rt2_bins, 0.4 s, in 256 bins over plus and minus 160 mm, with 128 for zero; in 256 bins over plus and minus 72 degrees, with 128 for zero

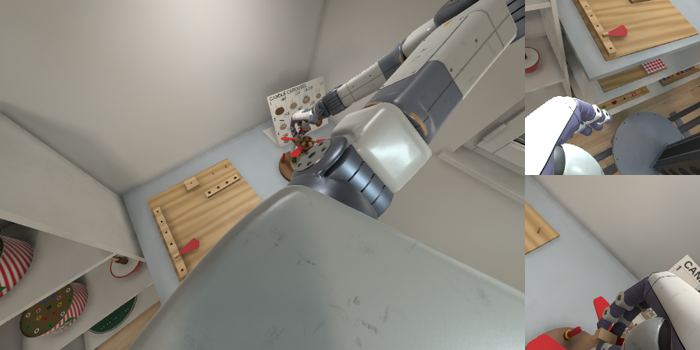R 264 -630 1032, -1 1 -100, 98 -17 -1, 8, tips 15 34 124, 24 57 126, 6 58 125, -10 42 56, -22 42 51. L 151 333 1036, -57 -37 -74, -79 49 37, 96, tips 15 12 123, 21 -106 124, 4 -106 125, -13 -107 122, -28 -104 102. Base. Head -58 55. Camera 88 -61 1551, 30 -49 -82, -85 -53 0

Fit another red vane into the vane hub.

0 104 69 122 127 128 130 255 128 128 128 128 128 128 128 128 128 128 128 128 128 128 128 128 128 128 128 128 128 0 128 128 128 128 128 128 128 128 128 128 128 128 128 128 128 128 128 128 128 128
